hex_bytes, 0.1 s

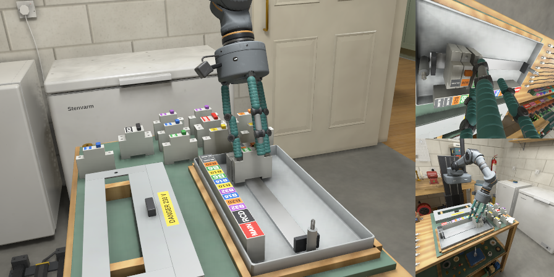R 75 329 699, 11 91 -41, 95 -21 -23, 53. Base. Camera 428, -2 40 92, 100 5 0

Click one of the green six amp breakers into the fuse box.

81F7EF83E800800800AA7800800800
